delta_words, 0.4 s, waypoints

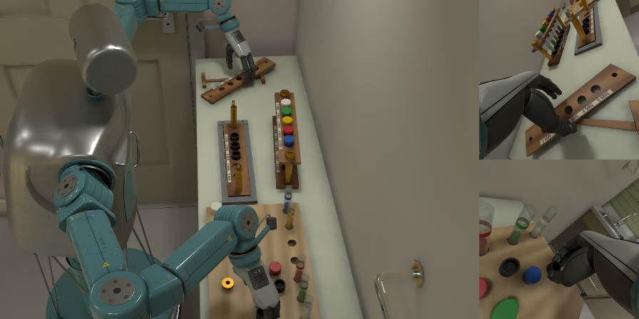R 55 1021 544, -1 100 0, 44 0 -90, 19, tips 15 29 124, 21 63 125, 4 63 125. L 2 1018 1394, 0 100 0, -67 0 74, 68, tips 15 -5 124, 21 -88 126, 5 -88 125. Base. Camera 1066, 0 72 70, 100 0 0

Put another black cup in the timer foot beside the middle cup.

R left 5 up 70 away 39 ccw 6 close 16t501515496i500489497m500495499 L right 0 close 1t500499500i500500500m500500500 B500500500
